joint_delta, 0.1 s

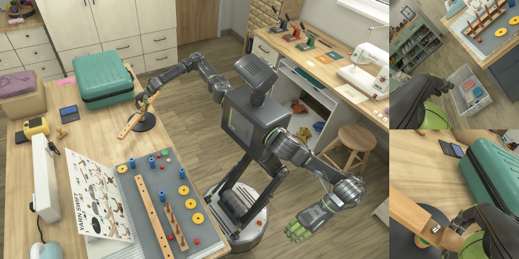R joints 85 104 -93 111 55 -65 70, 348 -585 75, 1 3 -100, 60 -80 -1, 27, tips 17 26 124, 24 68 125, 6 68 125, -10 43 56, -22 42 51. L joints 126 129 -81 127 101 -97 -9, 199 473 206, 0 1 -100, -98 17 0, 96, tips 15 12 123, 21 -106 124, 4 -106 125, -13 -107 122, -28 -104 102. Torso joints 456. Base. Camera 752 596 1150, -38 -58 -72, -83 55 0

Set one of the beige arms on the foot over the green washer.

R495499493500494509507485t506546476i497474490m499477489r500499500l500500500 B500500500
